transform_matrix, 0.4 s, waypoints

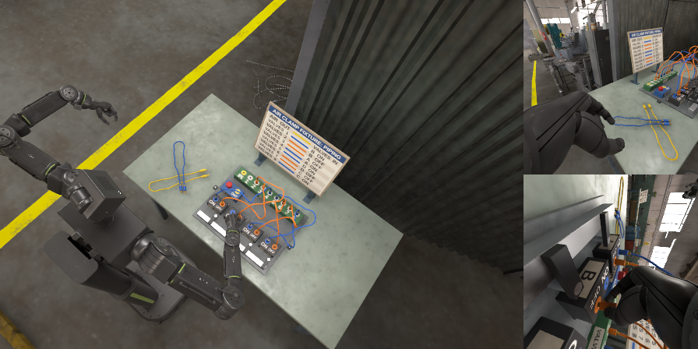R 459 -268 63, 76 -10 -65, 16 99 4, 0, tips 7 33 103, 13 50 105, 6 38 53, -8 36 47, -18 35 43. L 371 420 316, -14 -55 -82, -97 26 -1, 14, tips 12 -20 104, 13 -58 105, 5 -36 62, -8 -34 55, -18 -33 50. Base. Camera 52 -545 1652, 38 19 -90, 63 -77 10
right matrix: -0.633 0.163 0.757 0.459 0.132 0.986 -0.102 -0.268 -0.763 0.036 -0.646 0.063; gripper: 0.000; thumb: 0.007 0.033 0.103; index: 0.013 0.050 0.105; middle: 0.006 0.038 0.053; ring: -0.008 0.036 0.047; little: -0.018 0.035 0.043
left matrix: -0.216 -0.966 -0.143 0.371 -0.790 0.259 -0.555 0.420 0.573 -0.007 -0.819 0.316; gripper: 0.014; thumb: 0.012 -0.020 0.104; index: 0.013 -0.058 0.105; middle: 0.005 -0.036 0.062; ring: -0.008 -0.034 0.055; little: -0.018 -0.033 0.050
base: 0.000 0.000 0.000

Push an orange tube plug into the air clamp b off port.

right matrix: -0.639 0.165 0.752 0.460 0.132 0.986 -0.105 -0.270 -0.758 0.032 -0.651 0.060; thumb: 0.015 0.057 0.090; index: 0.019 0.023 0.091; ring: -0.008 0.035 0.048; little: -0.018 0.034 0.043
left matrix: -0.210 -0.966 -0.152 0.372 -0.791 0.259 -0.555 0.419 0.575 0.003 -0.818 0.316
